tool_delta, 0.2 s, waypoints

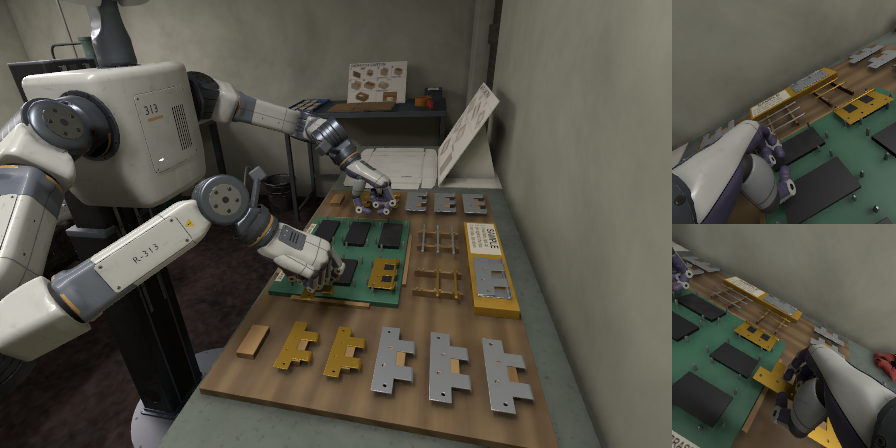R -60 379 533, 6 97 25, 99 -2 -17, 9, tips 17 30 107, 18 64 108, 6 45 63, -10 42 56, -22 42 51. L 68 390 800, 1 97 -26, -95 9 29, 4, tips 17 -33 106, 18 -61 108, 7 -43 74, -10 -40 66, -22 -39 59. Base. Camera 1296, -3 45 89, 100 6 0

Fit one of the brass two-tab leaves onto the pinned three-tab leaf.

R551556513503497501491t500507497i501492496m500500501r500499500l501499500 L404541473498499501499t500500500i500500500m500500500r500500500l500500500 B500500500
